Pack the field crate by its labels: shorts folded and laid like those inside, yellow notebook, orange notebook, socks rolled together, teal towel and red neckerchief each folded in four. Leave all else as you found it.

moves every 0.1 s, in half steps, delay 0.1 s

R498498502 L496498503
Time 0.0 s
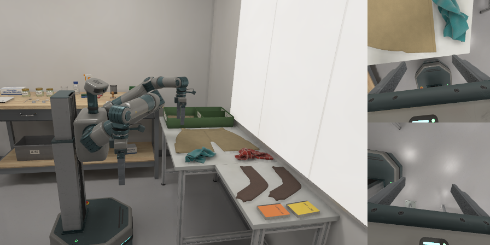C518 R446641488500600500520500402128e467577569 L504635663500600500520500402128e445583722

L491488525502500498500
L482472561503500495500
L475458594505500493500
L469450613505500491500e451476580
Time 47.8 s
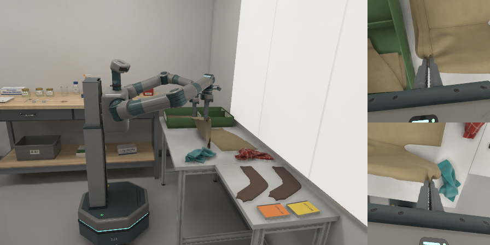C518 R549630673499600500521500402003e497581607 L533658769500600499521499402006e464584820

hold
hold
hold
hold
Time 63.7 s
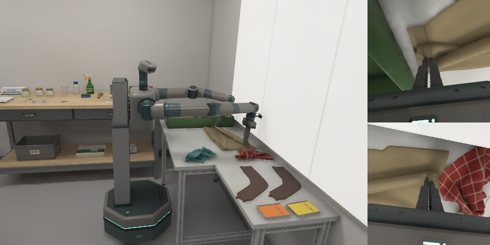C518 R626679687491600499521501402003e556606649 L583680779457590490521499402007e528610803

hold
R504500499499500496500 L499500504502500498500
R510502503499500492500 L503502506503500494500
R515504506499502492500 L507502505503502492500
R515504506499502490500 L509502505503502492500
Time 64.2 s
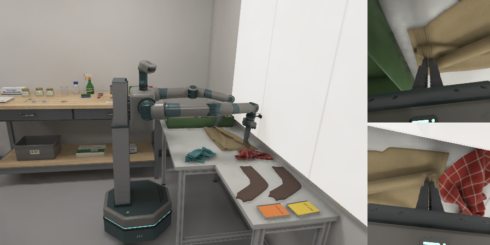C518 R628680688492600499521501402003e556606650 L584681779459591490522499402007e528610804

R515506508501502490500 L508502503503502492500
R515506506501500490500 L510502503503502492500
R515506508501500492500 L510502501505502491500
R513504508501500492537 L510502501503500492533
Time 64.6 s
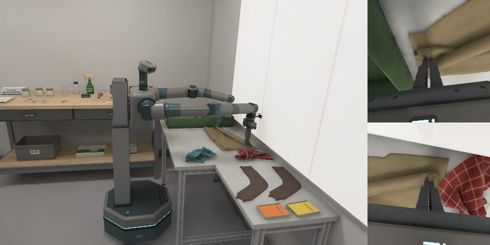C518 R631681690497600500521500402003e556607651 L586681779464593492521499402007e527609805

R511502507 L506500501503500494500
R505498503501502494500 L504498501
L502496500501500496500
R500494500 L500496500
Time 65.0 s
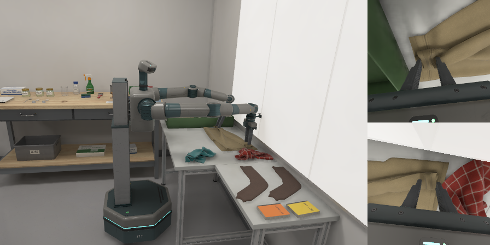C518 R633682690500600500521500402040e556608651 L588682780467594493521500402040e527608805

L500494500
R500494502501500496500 L502494502499500496500
R509492505503500490500e500492498 L513492504503500490500e501488496
R521486505504500483500 L525488507503500481500
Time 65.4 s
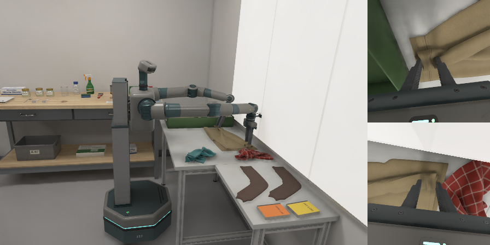C518 R633681691502600500520500402040e556607650 L588681780468595493521500402040e527608805

R527482508505500477500 L534484509505500475500
R531482508505500475500 L538482511506500473500
R532484510506500473500 L540484511506500473500
R531484508507500475500 L540484509506500473500
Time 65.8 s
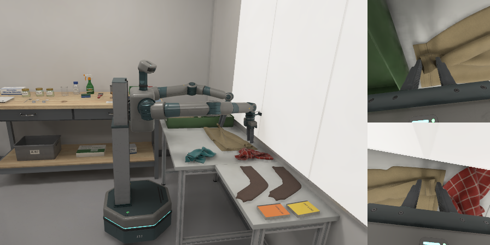C518 R638679692514599503520500402040e556604646 L594679781481598496521500402040e525603808

R521486507 L527488506
R510490503503500490500
L502496500499500496500
hold
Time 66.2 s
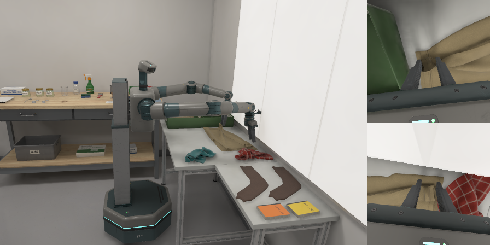C518 R642678693523597505520500402040e555603642 L599678782491600498521500402040e524601811

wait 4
L496500501
hold
hold
L496498501
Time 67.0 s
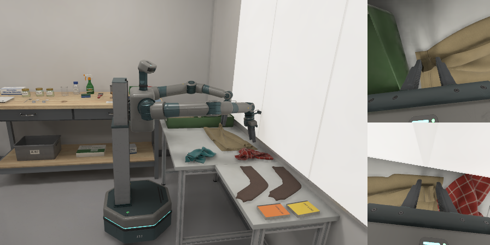C518 R642678692524597505520500402040e555603641 L599678782491600498521500402040e524601811

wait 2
R490492499500498502500 L502508502501500494500
R482488501499496504500 L506518503503500490500
R476482501499496504500 L509526505504500487500
R474482504499494504500 L513526504504500485500
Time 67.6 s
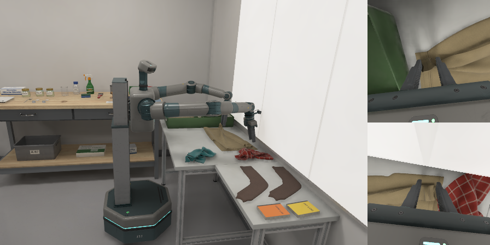C518 R641677693523597505522500402040e555602641 L600680782495600499521500402040e523601813

R474482502499496504500 L519522503502500486500
R476484501499496504500 L525516505502500488500
R476482501499496504500 L529514508503500490500e508512483
R476482503499494504500 L531512508503500490500
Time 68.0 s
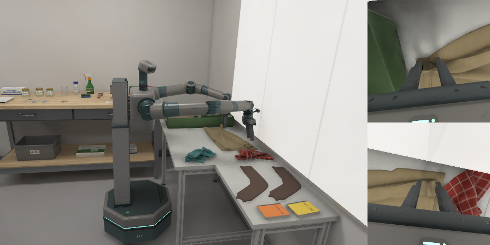C518 R637674693521598505524500403040e554600639 L603683783501600500521500402040e523602814

R474482504499494506500 L531512508503500490500
R472484504499494506540 L529506504503500490500
R468490504499494506540 L515480494
R464498505499492504540 L501450478
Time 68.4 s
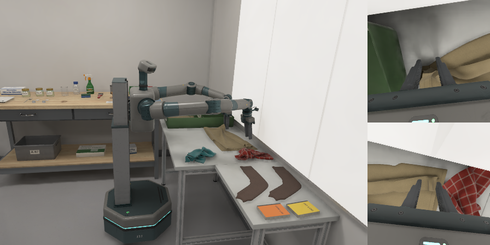C518 R633672694517598505527500404058e554598638 L609685784507600502521500402040e524603812

R460502506499492504527e499496494 L489426465
R458504504499492504500e497494490 L482422456500500498540
R456504506499492504500 L469446440500496500540
R457506508499490504500 L459474423498492502540e499472482
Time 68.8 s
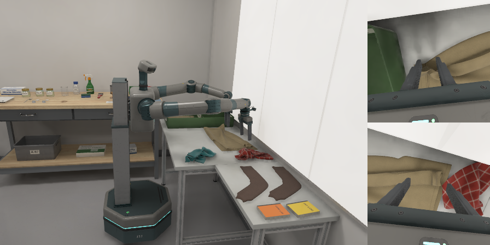C518 R628672694515599505531500405100e553597635 L608676779509600502521500402048e524598811

R457506508497490506500 L449496408499488504521
R458506506497490506500 L444504403499488504500
R458506506499492506500 L441506399499486504500
R458506506499492504500 L441504399498486502500
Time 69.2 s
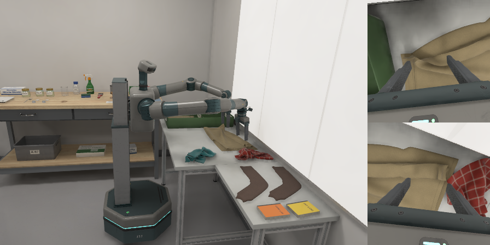C518 R621674696512599504537500407100e552596632 L600674763507600502527500404100e524592807

R456506506499492504500 L441504399498486502500e511488460
R458504506499492504500 L446506405498488502500e510490458
R470502504499494504500 L460504433
L477502465498496502500
